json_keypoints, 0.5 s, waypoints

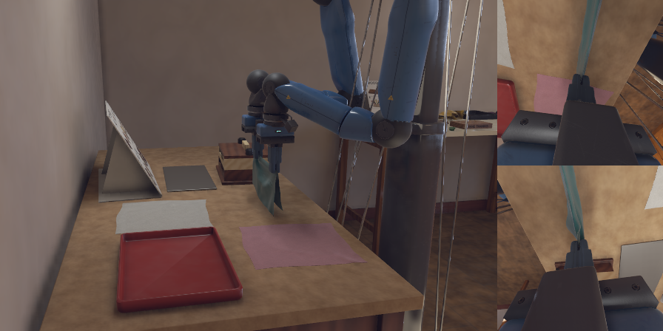R 289 -216 138, 0 0 -100, 100 -5 0, 2. L 299 -37 138, 0 0 -100, -100 5 0, 2. Base. Camera 745 1163 460, -29 -93 -24, -96 29 1
{"right": {"points": [289.4, -215.9, 258.0, 278.3, -215.6, 138.0, 300.5, -216.8, 138.0]}, "left": {"points": [299.4, -36.6, 258.0, 288.4, -36.5, 138.0, 310.5, -37.6, 138.0]}, "base": [0.0, 0.0, 0.000]}

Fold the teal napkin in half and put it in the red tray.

{"right": {"points": [290.2, -215.9, 268.1, 280.1, -215.8, 148.1, 300.1, -216.8, 148.1]}, "left": {"points": [299.9, -37.1, 268.7, 287.7, -36.6, 148.7, 311.7, -37.8, 148.6]}, "base": [0.0, 0.1, 0.000]}
